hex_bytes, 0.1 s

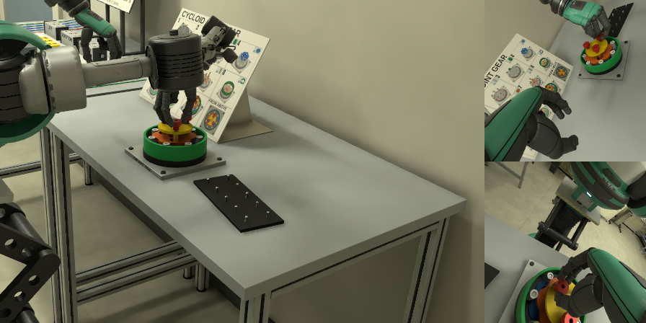R -119 505 1326, 0 100 0, -89 0 -46, 18, tips 15 30 124, 24 62 126, 6 63 125, -10 40 63, -21 40 56. L -339 447 1546, 0 100 0, -100 0 10, 36, tips 15 -21 125, 24 -72 126, 6 -72 125, -10 -40 66, -21 -39 59. Base. Camera 1469, 3 41 91, 100 -7 0

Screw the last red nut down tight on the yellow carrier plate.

8098047FC800800939F718008008008008008008008008008008008008008008008008008008008008009F0800800800800800800800800800800800800800800800800800800
